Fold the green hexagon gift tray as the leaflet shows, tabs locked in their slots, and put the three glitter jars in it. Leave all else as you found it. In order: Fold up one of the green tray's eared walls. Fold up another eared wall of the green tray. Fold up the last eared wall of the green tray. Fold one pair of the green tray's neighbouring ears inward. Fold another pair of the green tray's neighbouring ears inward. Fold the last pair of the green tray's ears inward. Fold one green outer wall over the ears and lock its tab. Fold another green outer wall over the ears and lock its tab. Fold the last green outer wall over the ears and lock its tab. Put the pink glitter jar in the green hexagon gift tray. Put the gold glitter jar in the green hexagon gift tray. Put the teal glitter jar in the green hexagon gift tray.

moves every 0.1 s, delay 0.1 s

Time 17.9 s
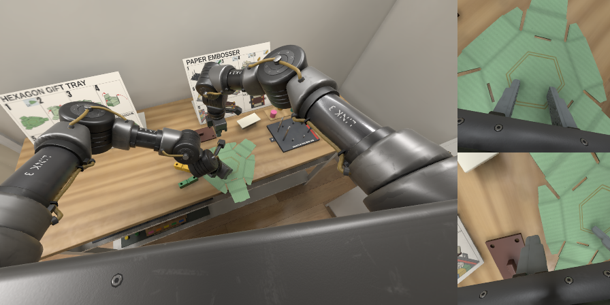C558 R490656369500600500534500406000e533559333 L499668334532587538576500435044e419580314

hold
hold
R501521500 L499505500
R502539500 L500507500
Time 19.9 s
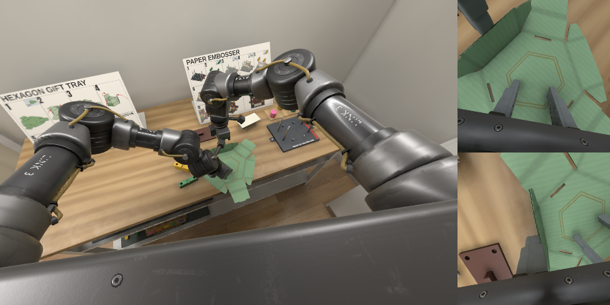C558 R495660357504599491533490406000e537562334 L499668334533586539576500435044e419579315

R507507482488500496500
R506511486490500496500
R504513490492500497500
R503514493494500498500
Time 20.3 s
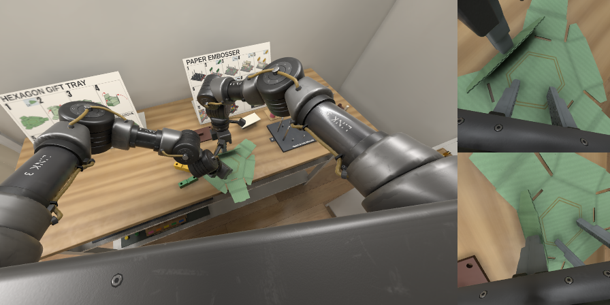C558 R497664351509597476532475409000e532567331 L499668334533586539576500435044e419579315

R501510498
R501505500
hold
hold
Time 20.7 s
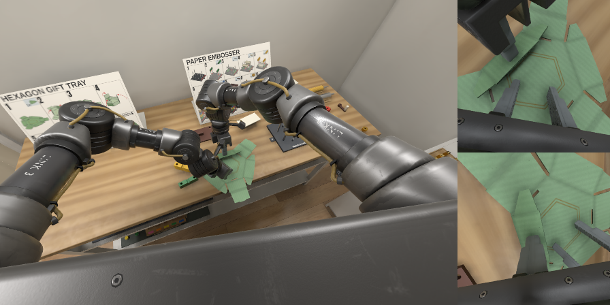C558 R498666350509596474532472409000e529569330 L499668334533586539576500435044e419579315

hold
hold
hold
hold
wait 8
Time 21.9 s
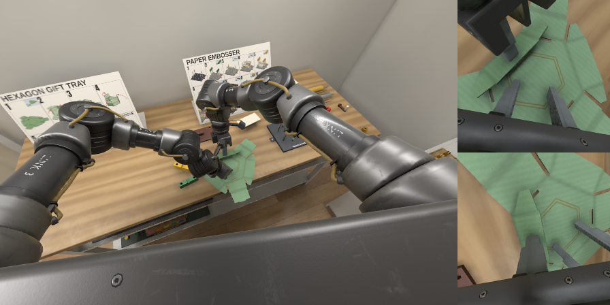C558 R498666350509596474532472409000e529569330 L499668334533586539576500435044e419579315

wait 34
R499488506
R497476511
R495473516
R497481516500499501500
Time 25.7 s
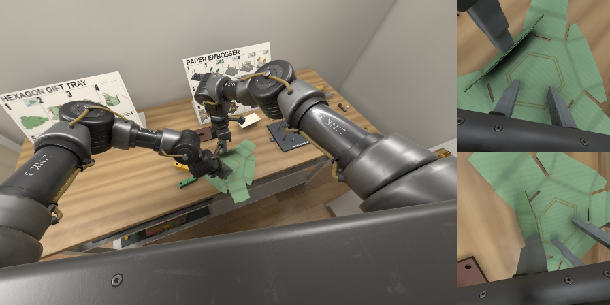C558 R496658353509596474532473409000e527564330 L499668334533586539576500435044e419579315

R506489516501493502500
R517494515502486504500
R525497513503483506500
R528497510503483506500
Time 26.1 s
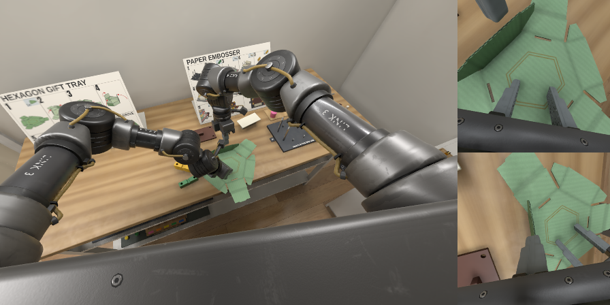C558 R502655358508597478548477415000e534560333 L499668334533586539576500435044e419579315

R530497505503482506500e546481514
R530498500503482505500
R531499496503482505500
R531500493503482505500
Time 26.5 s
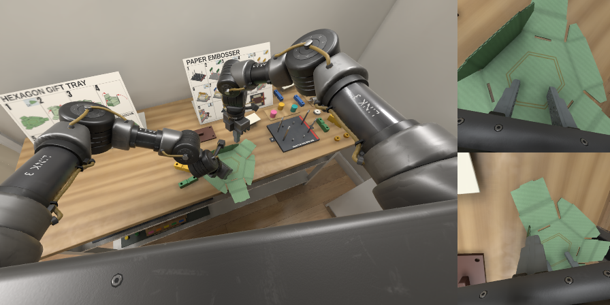C558 R514654359506599485569485429000e552553339 L499668334533586539576500435044e419580315

R531500488504482504500
R530501483504482504500
R527502477504482504500
R525503473503483503500
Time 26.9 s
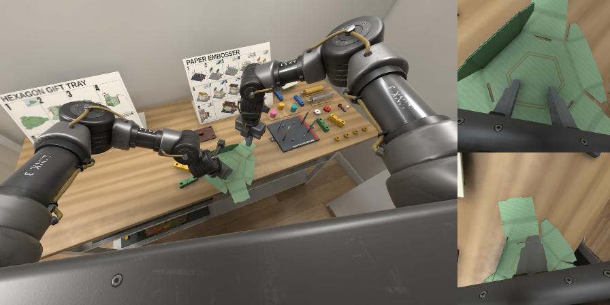C558 R526654352503600492586493449000e570549339 L499668334533586538576500435044e419579315

R521503470503483502500
R517503467504482502500e528504497
R512504463504482502500
R508508464503483502500
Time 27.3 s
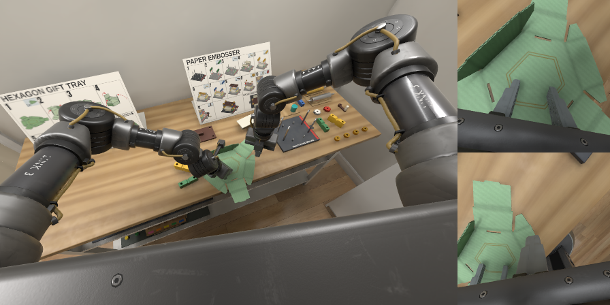C558 R533655338501600498596499472000e582549338 L499668334533586538576500435044e419579315

R504523477502489501500
R501539491
R499537500
R498524502
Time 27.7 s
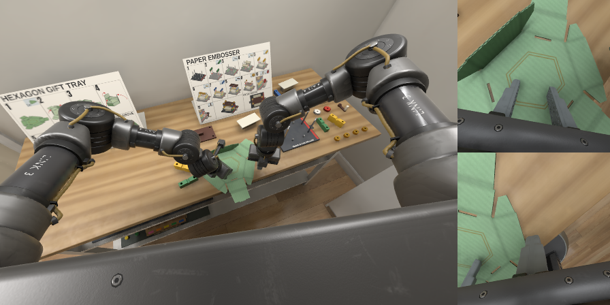C558 R534667331500600500598500481000e581559338 L499668334533586538576500435044e419579314

R498511502
R497506501
R494503502
R491501503
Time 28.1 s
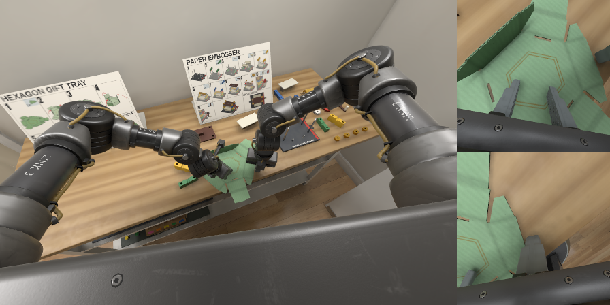C558 R533670332500600500598500481000e580562338 L499668334532586539576500435044e419579315

R492499503
R495495502
R494489502
R492485503
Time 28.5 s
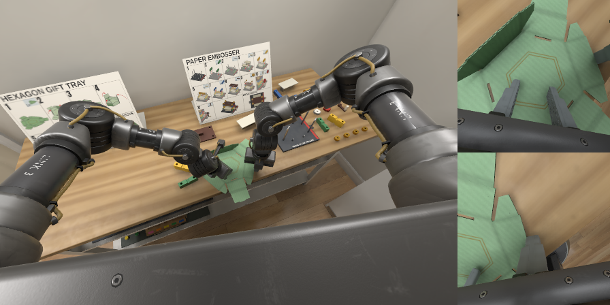C558 R531668332501600500598499481000e578560338 L499668334532586538576500435044e419579315

R488483504
R484483504500500502500e493487502
R480487505501500506500e499490501
R477492506502500511500e509497499
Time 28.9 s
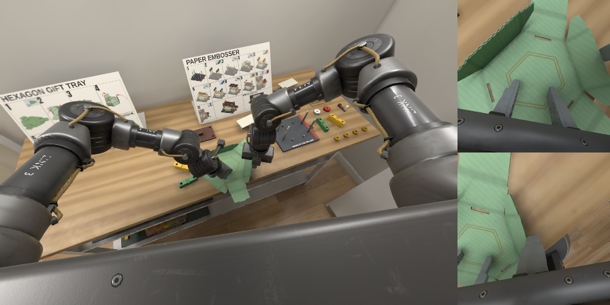C558 R527661333499600500598501481000e576555339 L499668334532586539576500435044e419580315

R476499506502500513500e512504498
R477505506502500513500e513512497
R481511505502500512500e513518496
R485514504502500511500
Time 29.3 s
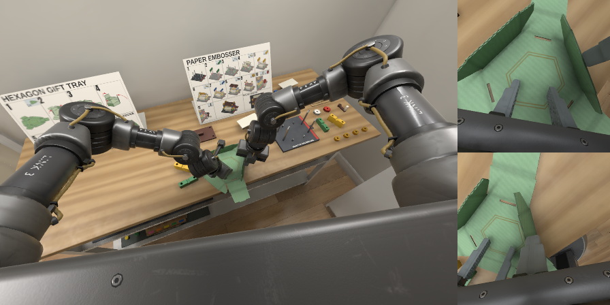C558 R518662335482598503597518482000e582559338 L499668334533586539576500435044e419580315

R489513504502500508500
R493513503501500506500
R496509502
R499505501
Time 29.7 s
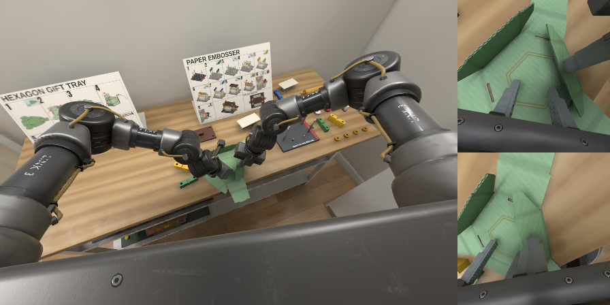C558 R515666335473596505595527482000e585564337 L499668334533586539576500435044e419580315

hold
hold
hold
hold
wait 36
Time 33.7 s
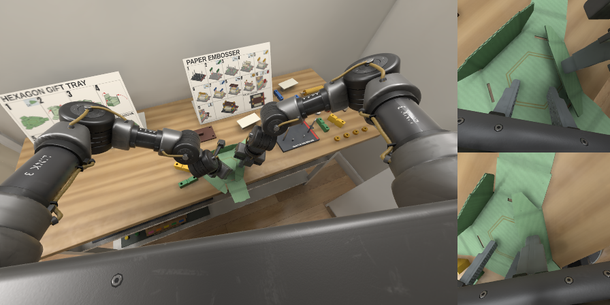C558 R515666335473596505594528482000e585565336 L499668334532586539576500435044e419580315

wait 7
R505488500
R510475499
R514472498
R514480498499501500540 L499505500
R508489502497502501540 L499498500
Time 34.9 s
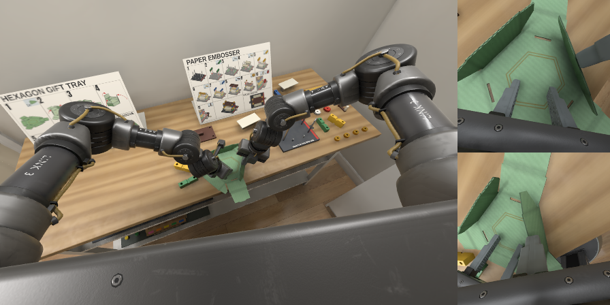C558 R519657334473596505595527482000e591558336 L499668334532586539576500435044e419580315

R501495506495503501540 L499487500
R497498508495504500536 L500471500
R495498507494504500500 L499462499500501501460e500472508
R494498506494505501500 L497472496501506504460e503472508
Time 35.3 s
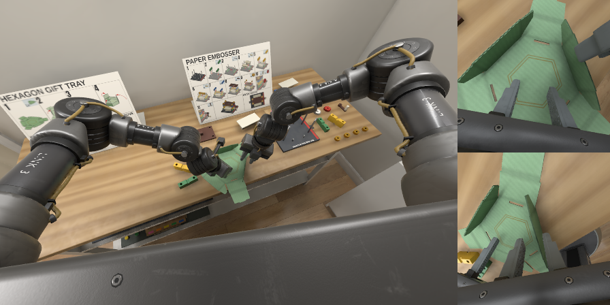C558 R519655336472596500593527476043e591556335 L499660333532587538576500435044e418573316

R495498506494505501500 L495488493501512508460e507479506
R495499505494504500500 L493497491500516510465e508484504
R495499506494504500500 L492498491500517510500e508485503
R494499505494504500500 L491498491500517510500
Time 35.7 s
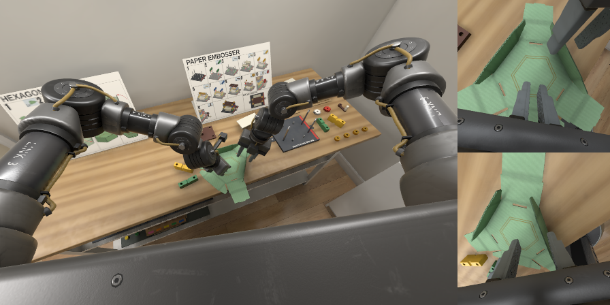C558 R517654338472596494591525468044e589556336 L497655331529590534564508423000e420565318

R494499504495504500500 L492499491500517510500
R494499503495504500500 L493498491500516509500
R494499504494505501500 L493499491500517509500
R494499503494505500500 L492499491500517509500
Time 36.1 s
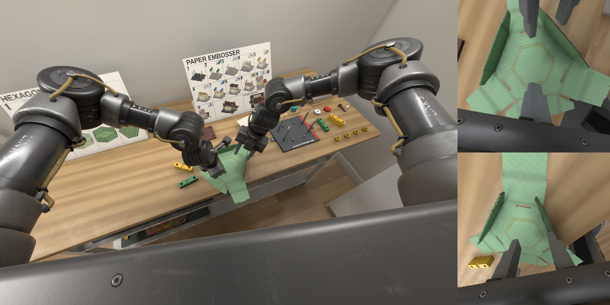C558 R515654340471595488589522461044e587557336 L493654327524593528542516411000e423560319

R494500502494504500500 L492499491499517509500
R493500502494504500500 L492499491499517508500
R493500502494504500500e491500502 L493500491499517508500e508489502
R494500501494504500500 L493500491498517508500e508489502
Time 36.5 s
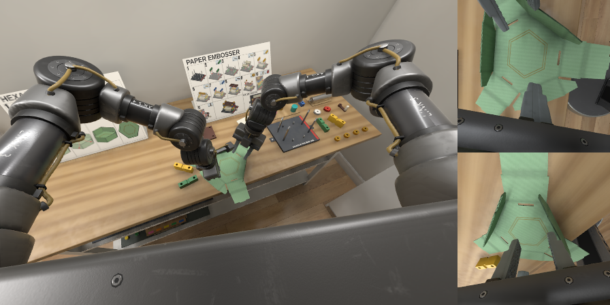C558 R512654341470593481586519453044e584558337 L490654323518596522516519403000e425556320

R494501501494504500500 L493500491498518508500e507490502
R495502501494504499500 L492501491498518507500e504493501
R494502500494504499500 L492501491498518507500e505494501
R493501500494504499500 L492501491497517506500e505492501
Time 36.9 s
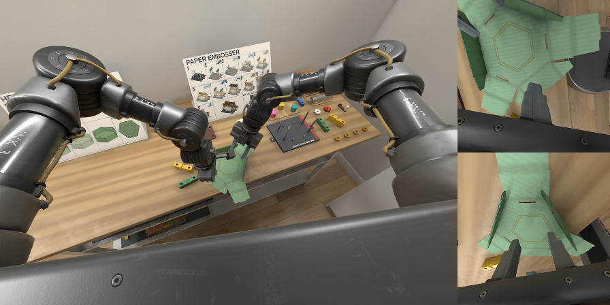C558 R510654342469592475584514447044e580559337 L487654319513598515489516402000e428553320

R494501499494504499500 L492502491497517506500e505494501
R494501499495504499500 L492502491497518506500
R495502498494504500500 L493502491497518506500
R495502499494504500500 L493502491496518505500
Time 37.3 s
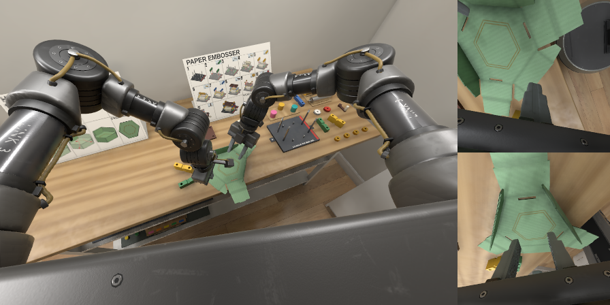C558 R507655342469590469581508441044e577561338 L484655316507599508464510407000e430551321

R495502498494504499500 L493502491496518505500
R494502498494504499500 L492502491496519505500
R495502497494504499500 L492502491496517504500
L495502494497511502500
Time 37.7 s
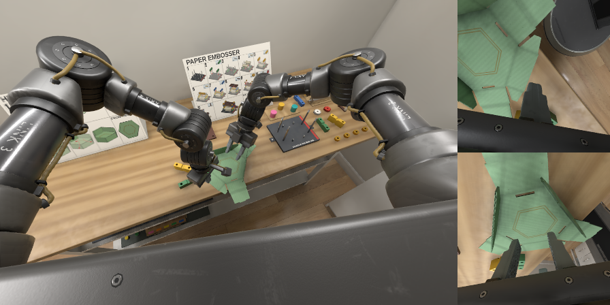C558 R505656341467587463577502436044e574563338 L481656312501600502440502420000e432550321

R499500499 L498501498499504501500
hold
hold
hold
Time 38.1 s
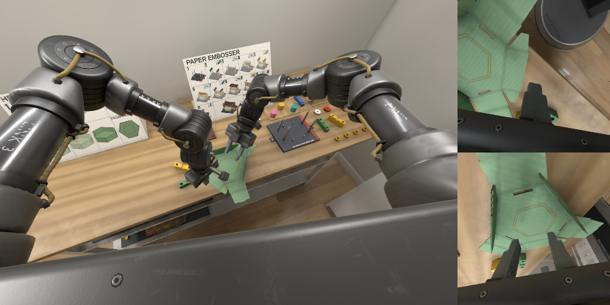C558 R504656340467586462576500435044e574564338 L480656311500600500435500424000e432550321

R500518500
R500534500 L501503500
R500533499 L501520500e504514500
R500519500 L501537501e506528499
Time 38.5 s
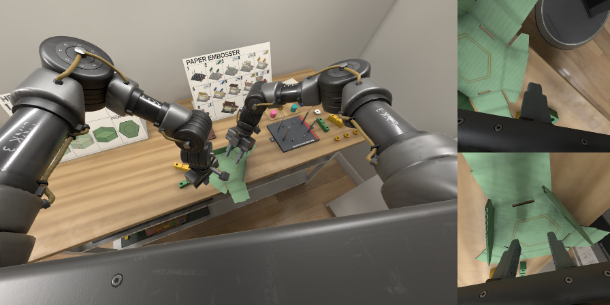C558 R504665340467586462576500435044e571570337 L480659311500600500436500424000e433552321

R500513500 L500536501
R500510500 L501523501
R500507499 L501511502
L502506503
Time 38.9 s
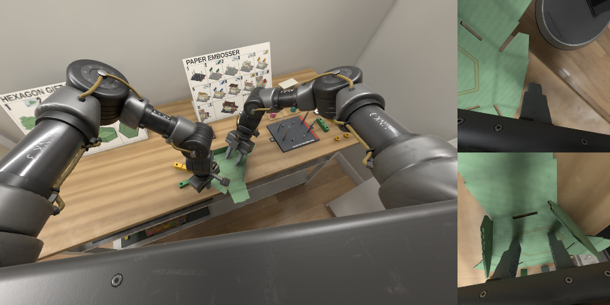C558 R504668341467586462576501435044e569572337 L481670312500600500435500424000e434561321

L504503506
L506502509e502507499
L507499509e498507499
L503496505e496502500
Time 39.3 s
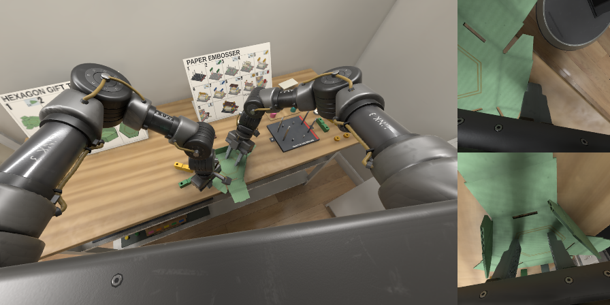C558 R505668341467586462576500435044e569572337 L482670314500600500435499424000e435563321

L503490505e497495501
L505484507
L508482510
L510483513
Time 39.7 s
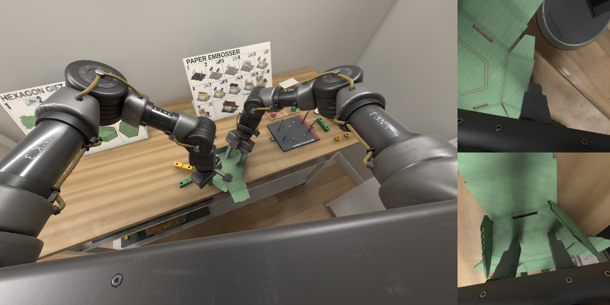C558 R505668341467587462576500435044e570572337 L483664315499600499435499424000e435559321

L514486517505500496500
L516492519508500493500
L516498521510500491500
L514503519510500492500
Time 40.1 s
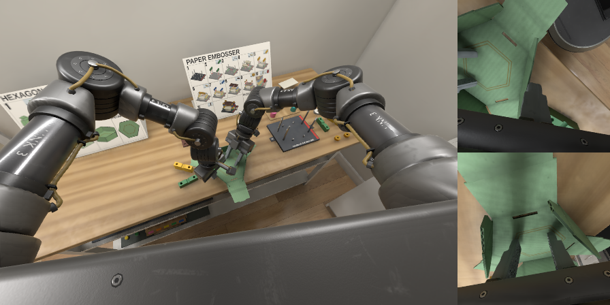C558 R504668341467586462576500435044e569572337 L488660321507599508436510424000e433557321

L512507515509500492500
L510510512508500493500
L507513509506500494500
L505514507504500496500
